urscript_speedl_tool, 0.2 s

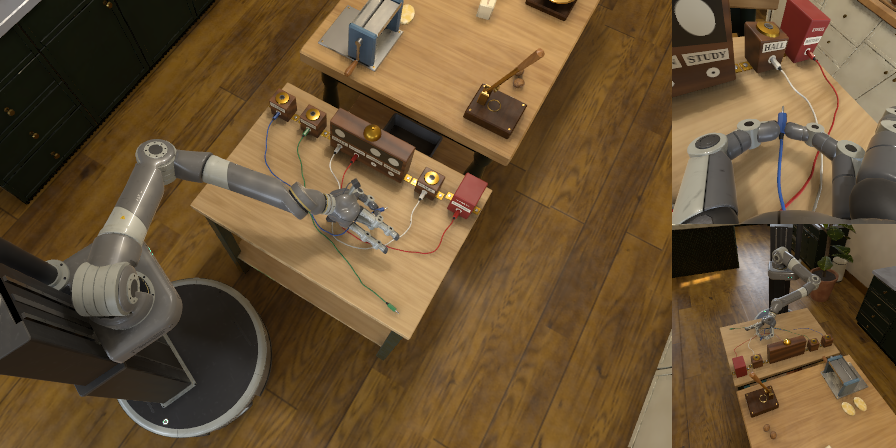R 131 1403 592, 82 55 13, 31 -25 -92, 5, tips 0 -17 159, 30 126 156, 0 11 161, -30 126 156. Camera 1466, 0 93 36, 100 0 0

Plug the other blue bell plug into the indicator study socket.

speedl(in_tool([0.049, -0.113, 0.041, 0.55, 0.16, -0.45]), a=5)
rq_move(255)
set_thumb([0.000, 0.000, 0.000])
set_index([0.000, 0.000, 0.000])
set_middle([0.000, 0.000, 0.000])
set_ring([0.000, 0.000, 0.000])
